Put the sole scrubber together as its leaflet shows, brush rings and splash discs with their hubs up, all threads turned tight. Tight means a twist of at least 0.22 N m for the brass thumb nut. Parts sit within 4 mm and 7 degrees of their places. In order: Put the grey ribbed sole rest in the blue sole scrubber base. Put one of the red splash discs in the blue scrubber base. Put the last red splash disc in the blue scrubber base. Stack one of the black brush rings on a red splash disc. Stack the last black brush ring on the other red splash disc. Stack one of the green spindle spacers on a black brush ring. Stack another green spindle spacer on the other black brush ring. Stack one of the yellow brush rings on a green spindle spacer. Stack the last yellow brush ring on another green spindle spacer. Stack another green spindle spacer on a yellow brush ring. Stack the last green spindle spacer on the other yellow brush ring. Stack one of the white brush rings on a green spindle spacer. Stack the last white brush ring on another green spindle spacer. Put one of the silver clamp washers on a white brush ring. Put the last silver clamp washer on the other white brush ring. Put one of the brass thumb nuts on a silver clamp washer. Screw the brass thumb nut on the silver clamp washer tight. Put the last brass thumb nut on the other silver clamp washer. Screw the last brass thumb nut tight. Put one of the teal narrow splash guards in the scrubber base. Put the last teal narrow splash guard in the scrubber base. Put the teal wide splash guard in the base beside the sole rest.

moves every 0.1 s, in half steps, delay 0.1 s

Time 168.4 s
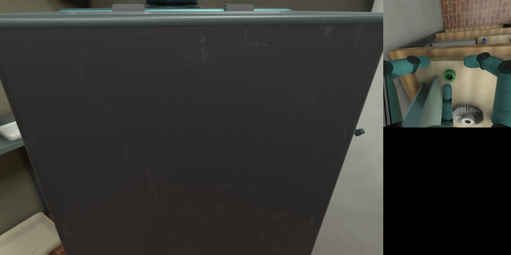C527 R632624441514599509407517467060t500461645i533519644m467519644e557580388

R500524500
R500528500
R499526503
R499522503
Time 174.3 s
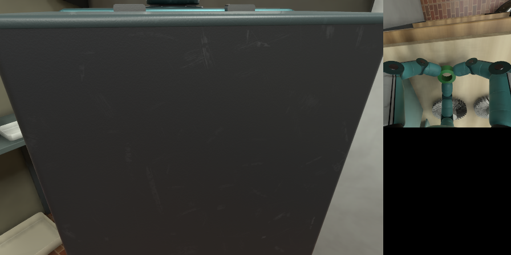C527 R611630437501600500406501465022t500480635i517510636m483510636e546595387

R394480467499484503500
R394476467497484503500
R395476469497484503500
R394478472498484501500
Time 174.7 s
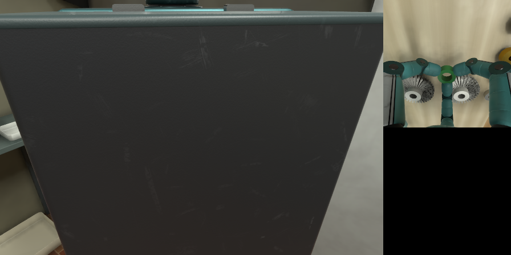C527 R588625430501600501411501454022t500480635i517510636m483510636e535608382

R395482474498486501500
R400486474497486503500i489494493
R419490478497488503500
R445494486499492503500
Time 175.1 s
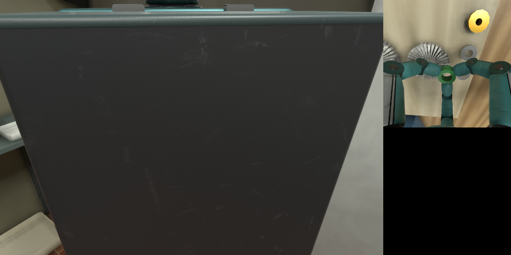C527 R566621424501600501417501445022t500480635i517510636m483510636e525614379

R472498493
R490500498498498501500
hold
hold
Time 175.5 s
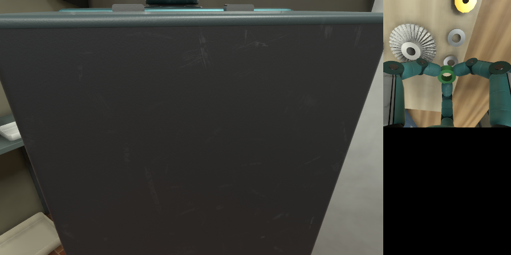C527 R560621423500600500418501443022t500480635i517510636m483510636e523615379

hold
B499500505
B496500514
B492500524
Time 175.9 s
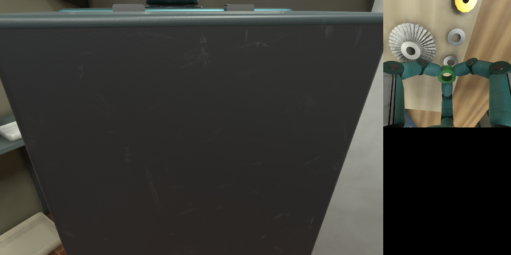C527 R560621423500600500419500442022t500480635i517510636m483510636e522615379

B489500534
R499498498 B487499544
B484499553
R498500501 B482499559
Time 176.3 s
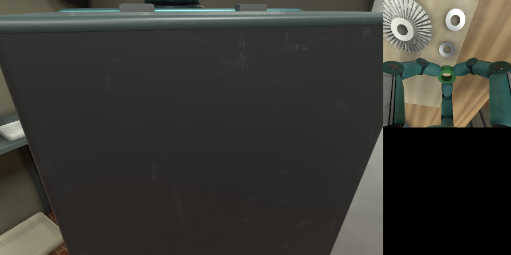C527 R548621424500600500426500433022t500480635i517510636m483510636e516615375

B480499565
B478499570
R498500498 B477498574
B476498578
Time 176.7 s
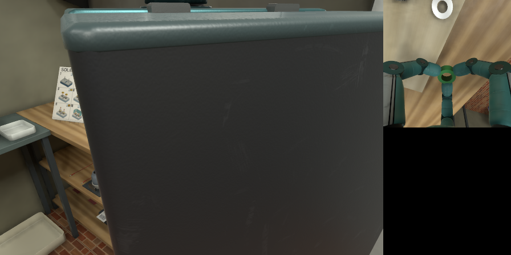C527 R528621423500600500441500419022t500480635i517510636m483510636e506615368

B476498578
B476498577
B476498576
B477498572
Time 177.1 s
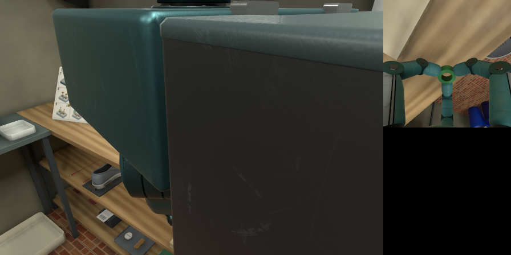C527 R505621416500600500462500407022t500480635i517510636m483510636e497615358

Ri489495493m511495493 B479499568
B481499562
R501500502 B483499557
B485499549
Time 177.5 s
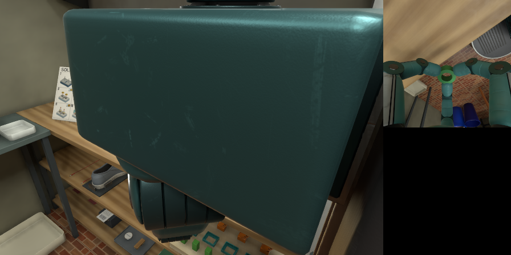C527 R488621407500600500482500402022t500480635i517510636m483510636e492615348

B488499539
Rt500506496i489495493m511495493 B491499529
Ri489495493m511495493 B494499520
Ri489495493m511495493 B497500510
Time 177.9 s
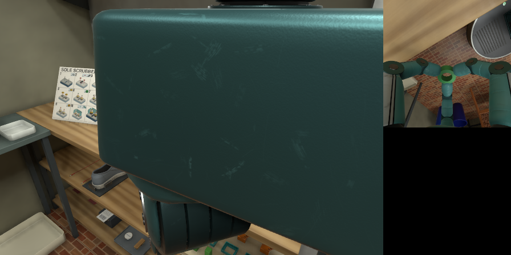C527 R480621400500600500493500400022t500480635i517510636m483510636e491615343

R501500503i489495493m511495493 B503500502
Ri489495493m511495493 B512500500
R499502502i488495493m511495493 B522500501
Ri488495493m511495493 B533500502
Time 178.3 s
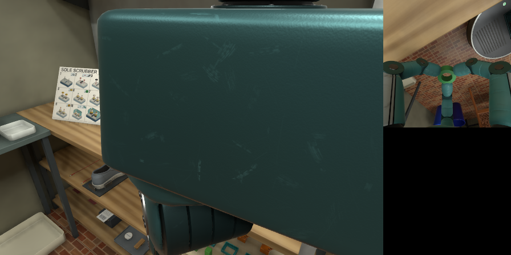C527 R478620401500600500494500400022t500480635i517510636m483510636e487615346

Ri488495493m511495493 B542500503
Ri488495493m511495493 B550500503
Ri488495493m511495493 B556500502
Ri488495493m511495493 B561500501
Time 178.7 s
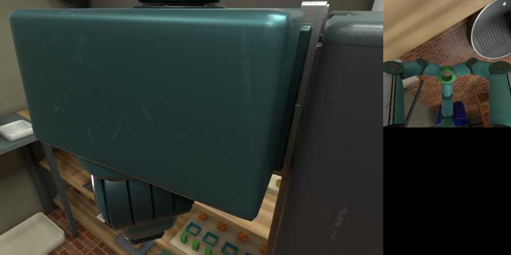C527 R460621411500600500494500400022t500480635i517510636m483510636e468615355

Ri488495493m511495493 B565500501
Ri488495493m511495493 B566500501
Ri488495493m511495493 B566500501
Ri488495493m512495493 B565500501
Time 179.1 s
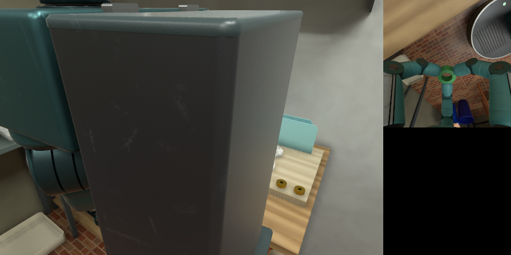C527 R434621424500600500494500400022t500480635i517510636m483510636e442615369

Ri488495493m512495493 B561500501
Ri488495493m512495493 B556500500
Ri488495493m512495493 B549500500
Ri488495493m512495493 B541500500
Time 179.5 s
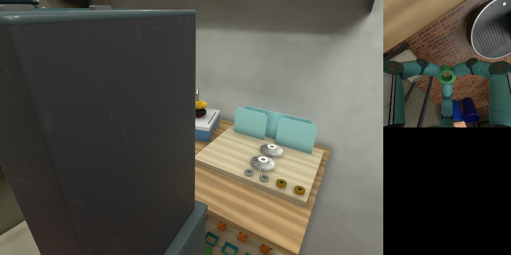C527 R410621436500600500494500400022t500480635i517510636m483510636e420615381

Ri488495493m512495493 B532500500
Ri488495493m512495493 B523500500
Ri488495493m512495493 B512500500
Ri488496493m512495493 B503500498
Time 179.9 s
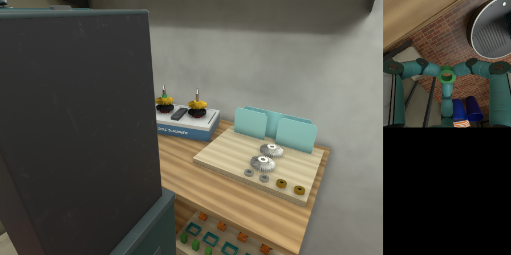C527 R399621442500600500494500400022t500480635i517510636m483510636e410615386

Ri488496493m512495493 B500500493
Ri488496493m512496493 B501500486
Ri488496493m512496493 B503500479
Ri488496493m512496493 B504500474
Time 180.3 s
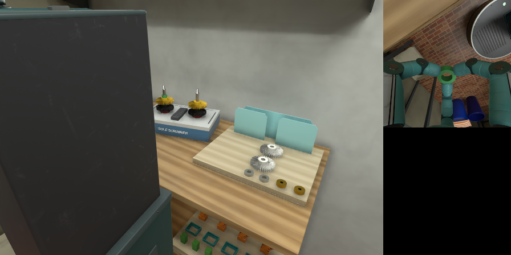C527 R402621443500600500492500400022t500480635i517510636m483510636e412615387

Ri488496493m512496493 B505500468
Ri488496493m512496493 B506500463
R503498499i488496493m512496493 B507500457
R502500501i488496493m512496493 B507500452
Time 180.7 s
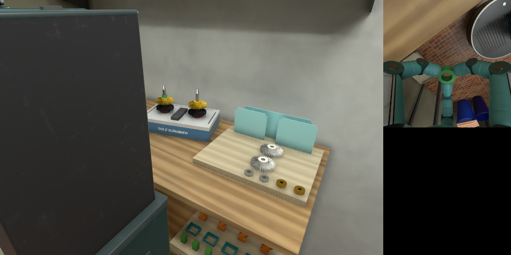C527 R411621448500600500482500402022t500480635i517510636m483510636e416615391

Ri488496493m512496493 B508500447
Ri488496493m512496493 B509500442
Ri488496493m512496493 B510499437
Ri488496493m512496493 B511499433
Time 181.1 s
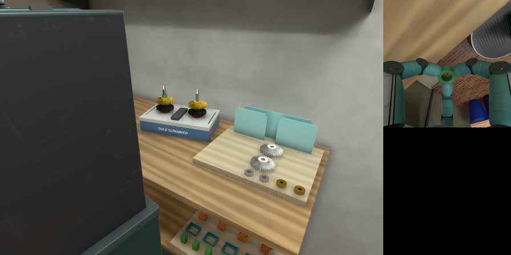C527 R429621454500600500466500406022t500480635i517510636m483510636e424615397

Ri488496493m512496493 B511499431
Ri488496493m512496493 B511499428
Ri488496493m512496493 B512499424
Ri488496493m512496493 B512499421
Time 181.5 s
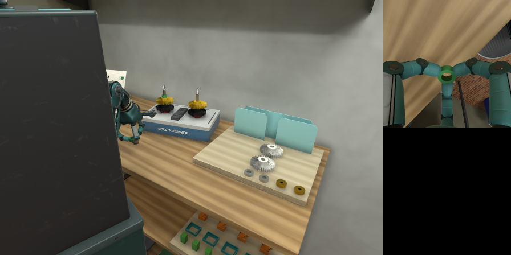C527 R452621457500600500446500416022t500480635i517510636m483510636e435615403

R502500500i488496493m512496493 B513499419
Ri488496493m512496493 B513499418
Ri488496493m512496493 B513499417
Ri488496493m512496493 B513499416
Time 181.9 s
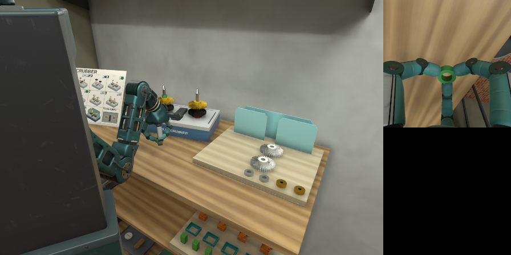C527 R478621454500600500427500432022t500480635i517510636m483510636e449615406

Ri488496493m512496493 B513499417
Ri488496493m512496493 B513499417
Ri488496493m512496493 B513499417
Ri488496493m512496493 B512499419
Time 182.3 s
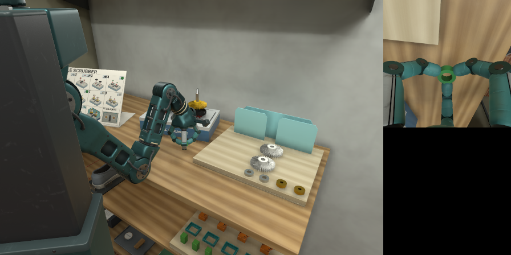C527 R504621444500600500412500453022t500480635i517510636m483510636e463615405

Ri488496493m512496493 B512499421
Ri488496493m512496493 B512499423
Ri488496493m512496493 B512499426
Rt500506497i488496493m512496493 B511499430
